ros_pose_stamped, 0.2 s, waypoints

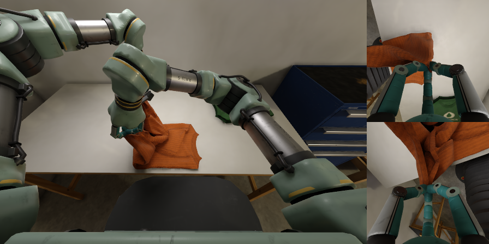R 360 194 1057, 9 39 -92, -84 -46 -28, 0, tips 0 -8 143, 5 1 141, -6 5 143. L 579 197 1058, 1 14 -99, 87 50 7, 0, tips 0 10 144, 6 -5 142, -5 -3 142. Base. Head 0 48. Camera 106 2 1389, 67 0 -75, 0 -100 0
right_pose: {position: {x: 0.3595, y: 0.1940, z: 1.0566}, orientation: {x: -0.853, y: 0.480, z: 0.059, w: 0.196}}
right_gripper: {position: 0.0000}
right_thumb: {thumb_x: 0.0000, thumb_y: -0.0080, thumb_z: 0.1429}
right_index: {index_x: 0.0049, index_y: 0.0014, index_z: 0.1414}
right_middle: {middle_x: -0.0062, middle_y: 0.0051, middle_z: 0.1432}
left_pose: {position: {x: 0.5791, y: 0.1973, z: 1.0576}, orientation: {x: -0.498, y: -0.864, z: -0.062, w: 0.032}}
left_gripper: {position: 0.0000}
left_thumb: {thumb_x: 0.0000, thumb_y: 0.0098, thumb_z: 0.1437}
left_index: {index_x: 0.0062, index_y: -0.0047, index_z: 0.1422}
left_middle: {middle_x: -0.0048, middle_y: -0.0030, middle_z: 0.1421}
base: {forward: 0.0000, left: 0.0000, turn_left: 0.000}
head: {pan: 0.001, tilt: 0.836}

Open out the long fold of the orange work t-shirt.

right_pose: {position: {x: 0.3598, y: 0.2076, z: 1.0704}, orientation: {x: -0.850, y: 0.479, z: 0.063, w: 0.211}}
right_gripper: {position: 0.0107}
right_thumb: {thumb_x: 0.0000, thumb_y: 0.0066, thumb_z: 0.1339}
right_index: {index_x: -0.0135, index_y: -0.0076, index_z: 0.1277}
right_middle: {middle_x: 0.0147, middle_y: -0.0088, middle_z: 0.1261}
left_pose: {position: {x: 0.5799, y: 0.2110, z: 1.0706}, orientation: {x: -0.497, y: -0.865, z: -0.065, w: 0.025}}
left_gripper: {position: 0.0088}
left_thumb: {thumb_x: 0.0000, thumb_y: -0.0065, thumb_z: 0.1340}
left_index: {index_x: -0.0123, index_y: 0.0071, index_z: 0.1277}
left_middle: {middle_x: 0.0144, middle_y: 0.0079, middle_z: 0.1271}
base: {forward: 0.0000, left: -0.0002, turn_left: 0.000}
head: {pan: -0.001, tilt: 0.836}
